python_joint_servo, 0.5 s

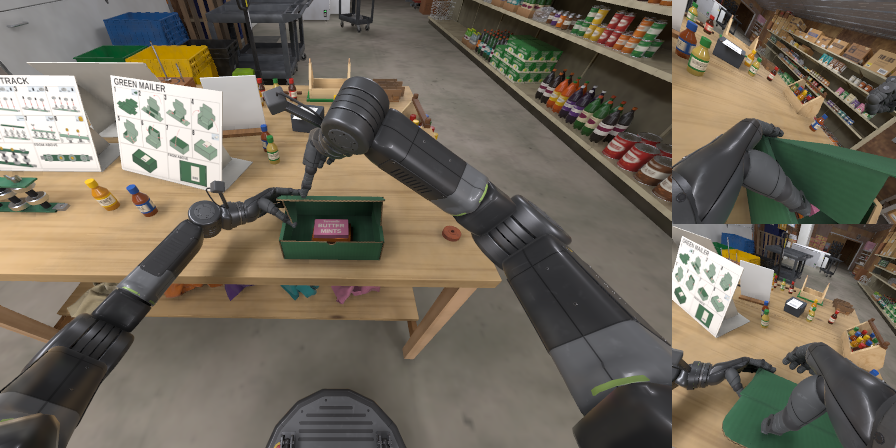R joints 75 13 -57 100 43 -91 77, 516 62 1062, 3 37 -93, 100 -1 2, 85, tips 15 -4 125, 21 96 126, 4 96 126, -12 96 122, -28 98 106. L joints 38 34 -36 76 114 -42 8, 567 103 913, -13 -95 -27, -99 14 1, 96, tips 19 10 123, 21 -106 124, 4 -106 125, -12 -107 122, -28 -105 102. Torso joints 293. Base. Head 0 46. Camera 92 1 1382, 67 0 -75, 0 -100 0
right.servo_j([1.307, 0.221, -0.995, 1.744, 0.742, -1.585, 1.336])
right.gripper.move(0.085)
right.move_thumb(0.015, -0.004, 0.125)
right.move_index(0.021, 0.096, 0.126)
right.move_middle(0.004, 0.096, 0.126)
right.move_ring(-0.012, 0.096, 0.122)
right.move_little(-0.028, 0.098, 0.106)
left.servo_j([0.671, 0.589, -0.635, 1.319, 1.988, -0.739, 0.140])
left.gripper.move(0.096)
left.move_thumb(0.019, 0.010, 0.123)
left.move_index(0.021, -0.106, 0.124)
left.move_middle(0.004, -0.106, 0.125)
left.move_ring(-0.012, -0.107, 0.122)
left.move_little(-0.028, -0.105, 0.102)
torso.move(0.293)
base.move(0.000, 0.000, 0.000)
head.move(0.000, 0.801)

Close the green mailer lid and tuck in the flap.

right.servo_j([1.299, 0.185, -1.122, 1.748, 0.663, -1.659, 1.352])
right.gripper.move(0.045)
right.move_thumb(0.016, 0.029, 0.124)
right.move_index(0.021, 0.079, 0.127)
right.move_middle(0.004, 0.086, 0.126)
right.move_ring(-0.012, 0.092, 0.122)
right.move_little(-0.028, 0.094, 0.107)
left.servo_j([0.666, 0.582, -0.628, 1.308, 1.994, -0.744, 0.119])
left.move_thumb(0.013, 0.007, 0.123)
left.move_middle(0.004, -0.106, 0.126)
left.move_little(-0.028, -0.104, 0.102)
